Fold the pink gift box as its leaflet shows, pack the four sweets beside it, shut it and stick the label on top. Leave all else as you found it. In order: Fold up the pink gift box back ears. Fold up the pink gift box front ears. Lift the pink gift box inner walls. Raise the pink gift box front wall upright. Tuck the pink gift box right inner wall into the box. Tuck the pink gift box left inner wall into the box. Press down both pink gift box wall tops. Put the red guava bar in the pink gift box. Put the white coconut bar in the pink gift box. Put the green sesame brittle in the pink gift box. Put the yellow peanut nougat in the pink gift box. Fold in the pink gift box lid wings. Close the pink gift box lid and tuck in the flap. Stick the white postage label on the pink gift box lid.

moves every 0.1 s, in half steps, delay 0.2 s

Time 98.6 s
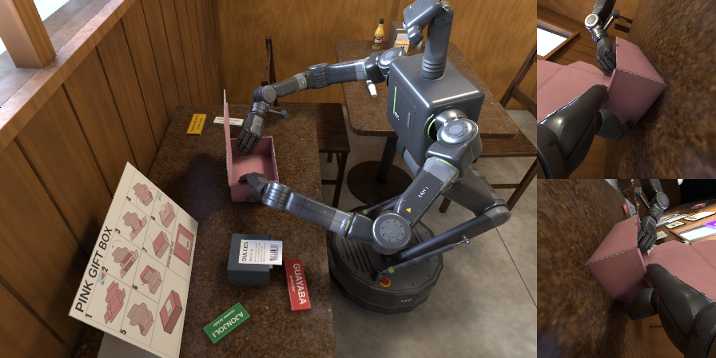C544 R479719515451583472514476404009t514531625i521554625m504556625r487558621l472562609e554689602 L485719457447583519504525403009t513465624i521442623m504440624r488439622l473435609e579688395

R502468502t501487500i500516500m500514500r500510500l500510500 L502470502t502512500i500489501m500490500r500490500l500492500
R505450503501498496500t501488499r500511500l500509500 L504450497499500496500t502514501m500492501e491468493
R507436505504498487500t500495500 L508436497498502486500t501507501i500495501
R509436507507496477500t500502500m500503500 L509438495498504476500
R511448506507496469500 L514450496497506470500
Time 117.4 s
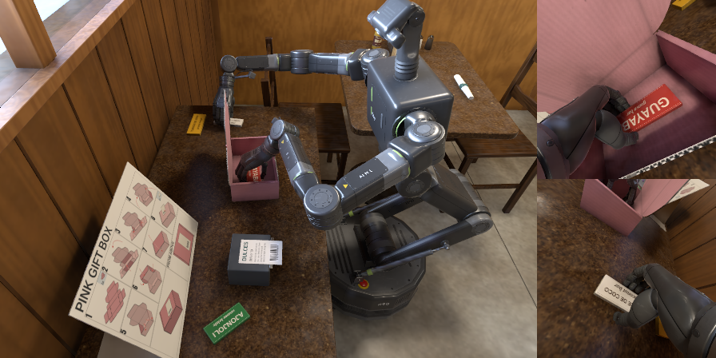C544 R459721568500600499483499401052t515511624i521579625m504579625r487579622l473581610e535674605 L487720482498600500600502508046t514487624i521426625m504426625r487426622l473430609e538678409

Rt501506499i500498499r500496500l500496500 Lt500503500i500497500m500497500r500497500l500496500
Rt501512498i499494499m500497499 Lt500506500i500493500m500493500r500491500l500489500
Rt501518497i499492499m500496499r500498500 Lt501506500i500493500l500487500
Rr500498499 Lt501506500m500495500
Rt501520497i500491499m500495499l500497500
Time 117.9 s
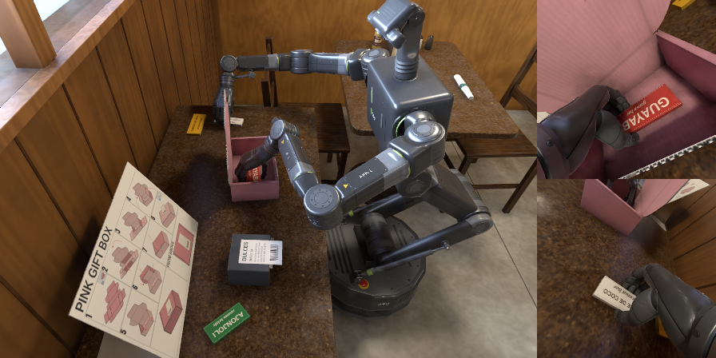C544 R459721568500600499483499401042t515515624i521572625m504573625r487571622l473572610e535674605 L487720482498600500600502507053t514489624i521422625m504421625r487421622l473424609e538678409

Ri500491498 Lt501503500
Rm500495499 Lt501502500l499500500
Ri500491498l500498500
Lt501501500
hold
Lt501500500
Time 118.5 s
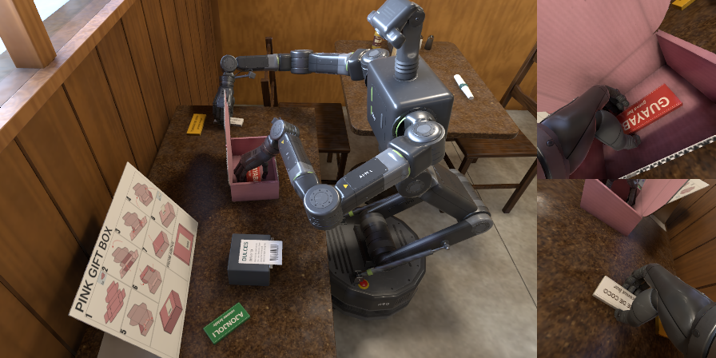C544 R459721568500600499483499401040t515516624i521571625m504571625r487571621l473567610e535674605 L487721482499600500600501507062t515493624i521417625m504417625r487415622l472414609e538678409

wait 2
R514476489500508498500 L506462489500502502500
R529450477501518496500 L513426476500504502500i500499500m500499500l500499500
R544432464501528494500 L521406455497508504500t500498500
R554438452503534495500 L527416434495514505500
R558448444503538495500 L527430416495518505500e546456421
R559452440501540494500 L525442405495520503500e562460414
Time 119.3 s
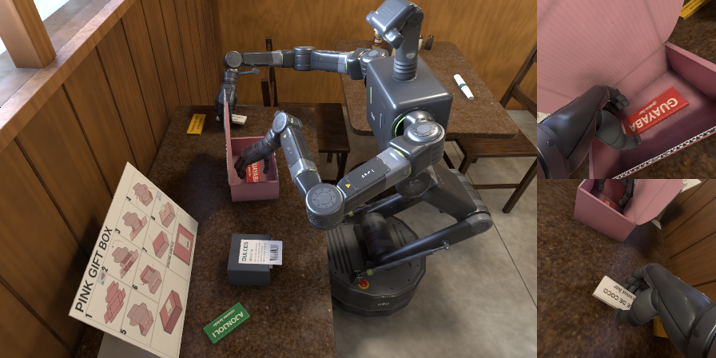C544 R463714564502600500472500404040t515517624i521571625m504572625r487571621l473567610e539672611 L489709477497600499600503504062t516493624i521416625m504416625r487415622l472413609e539673404

R558456436501540494500 L520452400493520503500e572468416
R556458434501538496500t500520496 L515462395493520505500e583474419
R553462429499538496500 L509470394493522505500
R550462424498540498500 L503472391493522505500i500499500m500499500r500499500l500499500
R547466418500540500500 L495478389493522503500
